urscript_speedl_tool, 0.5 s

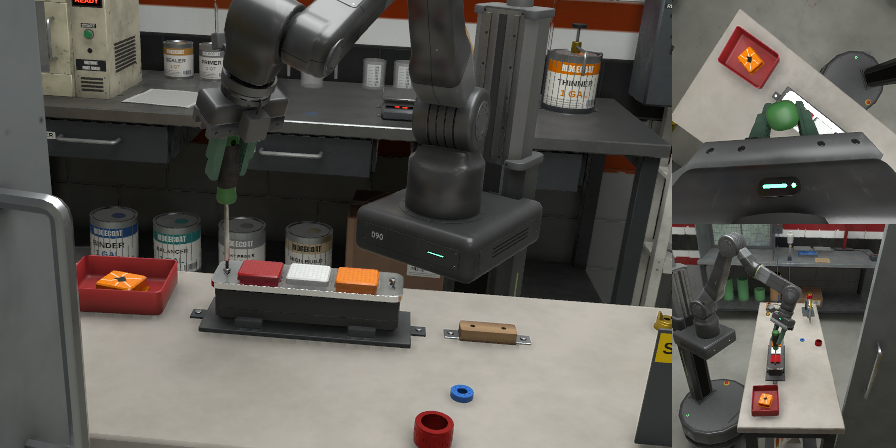R -134 315 1023, -24 91 33, 79 -1 61, 33. Base. Camera 546, 2 36 93, 100 -5 0

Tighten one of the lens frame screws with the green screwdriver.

speedl(in_tool([0.010, 0.000, -0.017, 0.01, 0.00, -0.03]), a=5)
rq_move(202)
set_base([0.000, 0.000, 0.000])
